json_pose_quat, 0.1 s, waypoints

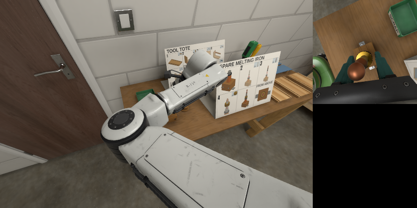R 814 -53 134, 13 39 -91, 95 -32 0, 47. Base. Head -25 50. Camera 512 163 557, 58 -27 -77, -42 -91 0
{"arm": {"position": [0.814, -0.053, 0.134], "rotation": [0.121, -0.794, -0.572, -0.169], "gripper": 0.047}, "base": [0.000, 0.000, 0.000], "head": [-0.429, 0.874]}

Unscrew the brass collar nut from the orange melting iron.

{"arm": {"rotation": [0.084, -0.895, -0.396, -0.190]}, "base": [0.000, 0.000, 0.001], "head": [-0.431, 0.874]}
